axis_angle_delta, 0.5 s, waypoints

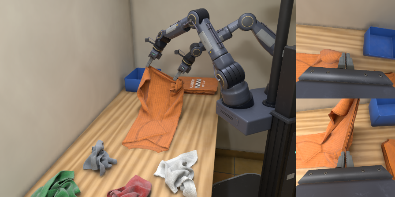R 444 330 221, 33 45 -83, 81 -59 0, 5. L 606 453 283, 31 44 -85, 81 -58 0, 3. Base. Camera -994 996 809, 86 -29 -41, -34 -94 -5

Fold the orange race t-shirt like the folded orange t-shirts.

right position: 2.4 -2.3 -3.6; rotation: -0.67 0.71 0.22 0.8; gripper: 0.0
left position: 3.2 -2.4 -4.5; rotation: 0.49 -0.86 -0.16 0.6; gripper: 0.0
base: 0.0 0.0 0.0
